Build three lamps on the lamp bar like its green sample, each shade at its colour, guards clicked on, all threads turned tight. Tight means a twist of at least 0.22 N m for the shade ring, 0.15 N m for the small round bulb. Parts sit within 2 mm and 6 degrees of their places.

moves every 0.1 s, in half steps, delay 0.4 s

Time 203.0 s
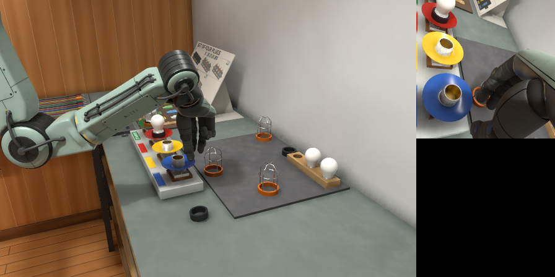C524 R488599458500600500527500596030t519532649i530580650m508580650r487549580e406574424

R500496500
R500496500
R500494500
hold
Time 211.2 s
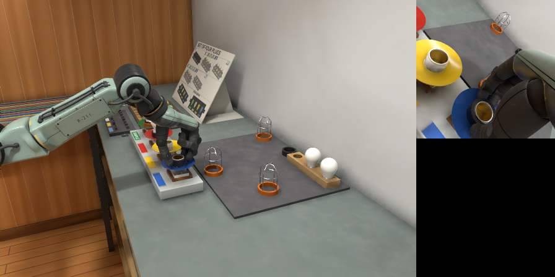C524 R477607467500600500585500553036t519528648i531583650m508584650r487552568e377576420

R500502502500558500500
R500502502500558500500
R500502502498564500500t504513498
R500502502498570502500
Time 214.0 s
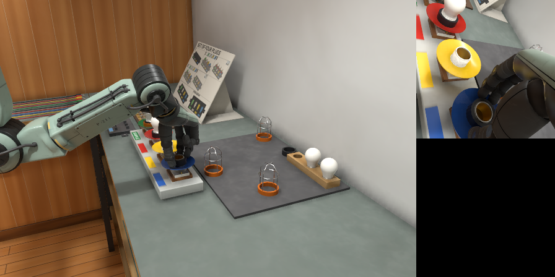C524 R477607467501600500526499597045t519524649i531587650m508588650r487549580e393576424

R500502500500512502500t500511497i499494498m500496498r500500496
R498502500500540500500t500512498i499494499
R498502500500568500500t501512498i499493499m500495499r500500496
R498502500500580500500r500500497
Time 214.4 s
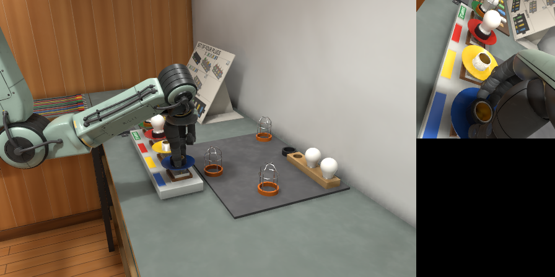C524 R477607467501600500496500600039t520527649i531584650m508585649r487549580e402575425

R498502500500576500500t503511498r500500497
R500502500500572500500r500501497
R500502500500568498500
R498502500500564498500t502512498r500501497
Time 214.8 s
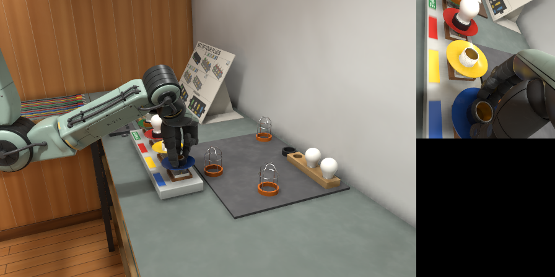C524 R477607467500600500539500592037t518528648i531584650m508585649r487549574e390576423

R498502502500560498500
R500502502500558500500r500501497
R500502500500558500500
R500502502498560500500
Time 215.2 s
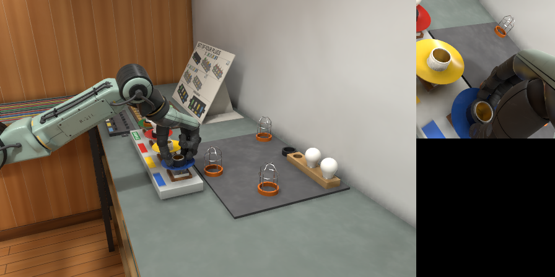C524 R477607467500600501583500556037t519528648i531584650m508585649r487550571e378576421

R500502502498560500500t503512498r500501499
R500502502500558500500
R500502502500560500500
R500502502498566500500
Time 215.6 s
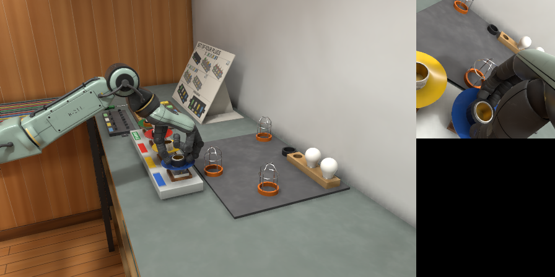C524 R477607467500600500599500515037t519528648i531583650m508585649r487551568e376576418

R500502502498570500500
R500502502500572502500t501505499i500497499m500498499
R502500502500574502500t499500500i500499500m500499500
R502498502498556502500t500499500i500501500m500501500
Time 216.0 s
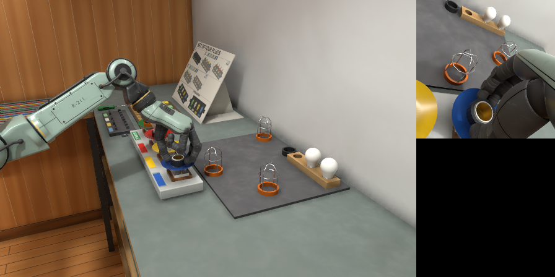C524 R477607467501600500597499474037t519528649i531583650m508585649r487552568e381577420

R500498502498522502500
R498500500500500502500t501499500i500501500m500501500
Ri500502500m500501500
Rt500496500i500505500m500504500
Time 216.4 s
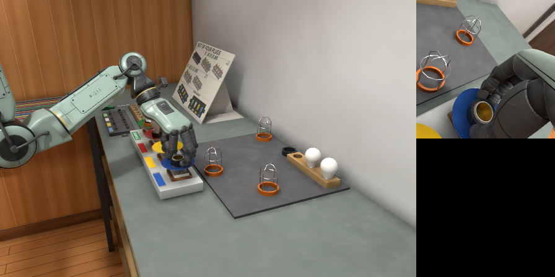C524 R477607467501600500572499431039t518527649i531584650m508586650r487552568e391576429

Ri499505500
Rm500502500r500499502
R500500500500480500500i500501500r500498505
R500498500500446500500t501498500r500498505
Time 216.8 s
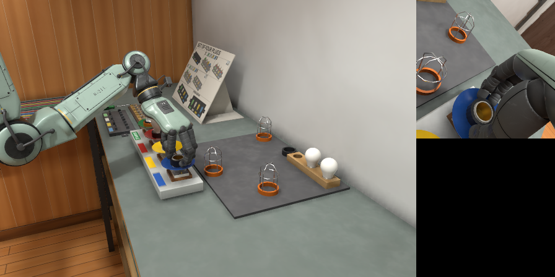C524 R477607467500600500572500431043t519526649i531587650m508588650r487552568e391576429

R498498498500424500500
R498498498500424498500r500500502
R500500498500430498500r500499504
R502500500500434498500t500501500r500499505
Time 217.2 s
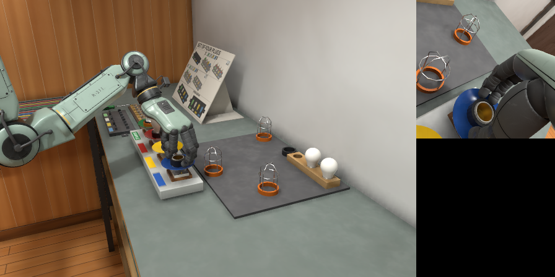C524 R477607467500600500584500446048t519523649i531590650m508590650r487550572e388576426

R500500500502438498500r500499505
R500500498502440500500
R500498498502440500500
R500498500502440498500
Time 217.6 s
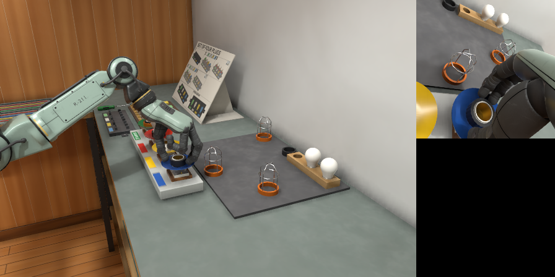C524 R477607467500600499600500497049t519522649i531590650m508590650r487549576e378576419

R500500500500442498500
R502500498500442500500
R502500498500442500500r500500501
R502500498500440500500
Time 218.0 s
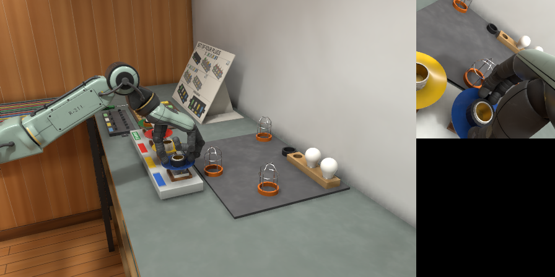C524 R477607467500600500591500542048t519523649i531590650m508590650r487548579e376576419

R502500500500434502500
R500500500500428502500
R500500500500428502500t500503500i500496500m500497500
R502502498500428502500t500505500i500494500m500495500
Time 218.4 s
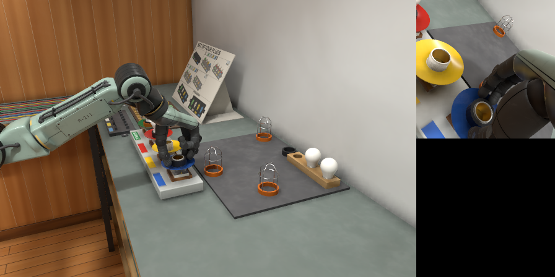C524 R477607467501600500564500577048t519523649i531590650m508590650r487548580e382577422

R502502498500438502500i500494500m500495500
R502500500500458502500t500504500i500496500m500496500
R500500500500484502500t500501500m500499500
R498502500500510502500t500507499i499496499m500498499r500500497
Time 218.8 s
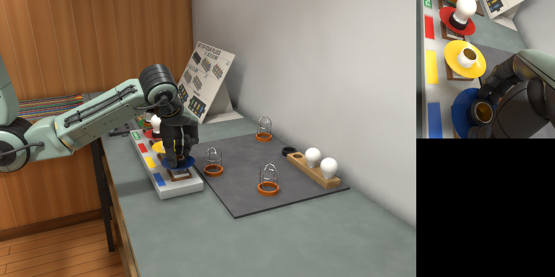C524 R477607467501600500514500599043t520525649i531587650m508587650r487548580e397576424

R498502500498538500500t500512497i499494498m499496498r500500496
R498502500498564500500
R498502500500580500500t502513498i499493499m500494499r500500496
R498500500500578500500
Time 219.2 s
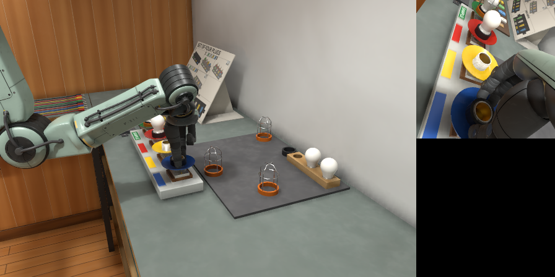C524 R477607467500600501499499600039t519526649i531584650m508585650r487548579e401575425

R500500502500572498500r500500497
R500502502500568498500r500501497
R498502500500564498500
R498502502500560498500t503511498i500495499m499496499r500501497
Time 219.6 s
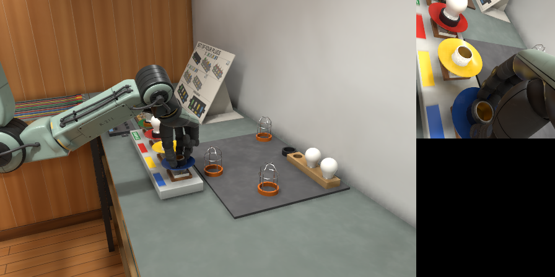C524 R477607466499600500550501587037t518528648i531584650m508585650r487548574e387577423

R500502502500560498500t502509498r500501497
R500502502500560500500r500501497
R500502502500558500500t502508499m500497499r500501498
R500502502500558500500t503510499m500496499r500502499
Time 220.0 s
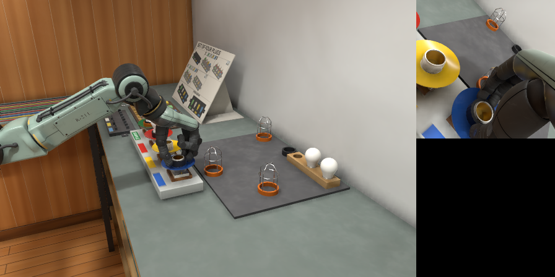C524 R477607467500600500585500553037t519528649i531583650m508584650r487549571e377576420

R500502502500558500500t503511498
R500502502500560500500
R500502502498566500500t503510498i499495499
R500502502498570500500
